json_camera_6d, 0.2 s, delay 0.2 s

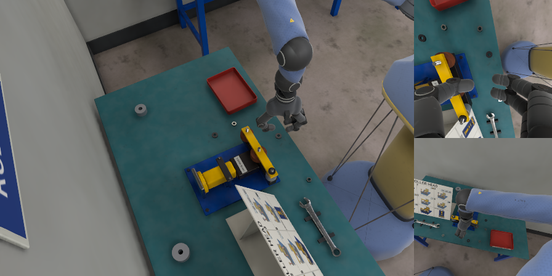R 253 -35 1203, 8 51 86, 99 -13 -2, 32, tips 0 -28 159, 15 26 160, -15 26 161. Base. Camera 1182, -8 -51 -86
{"arm": {"position": [0.253, -0.035, 1.203], "rotation": [-0.107, -0.851, 0.515, 0.991, -0.135, -0.016], "gripper": 0.032, "thumb": [0.000, -0.028, 0.159], "index": [0.015, 0.026, 0.160], "middle": [-0.015, 0.026, 0.161]}, "base": [0.000, 0.000, 0.000]}

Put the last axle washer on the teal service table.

{"arm": {"position": [0.231, 0.025, 1.158], "rotation": [0.581, -0.725, 0.370, 0.809, 0.466, -0.358], "gripper": 0.032, "thumb": [0.000, -0.028, 0.159], "index": [0.015, 0.026, 0.160], "middle": [-0.015, 0.026, 0.161]}, "base": [0.000, 0.000, 0.000]}
